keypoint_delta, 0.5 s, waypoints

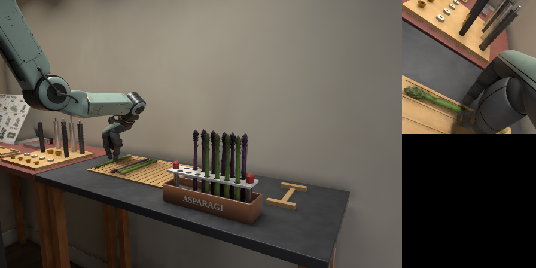R -373 315 1191, -4 100 2, -78 -4 63, 3, tips 20 40 148, 22 72 150, 8 52 90, -13 48 80. Base. Camera 354, 0 18 98, 100 0 0

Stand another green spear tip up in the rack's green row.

R499514499498499504505499499t500500500i500501500m500500500r500500500 B500500500
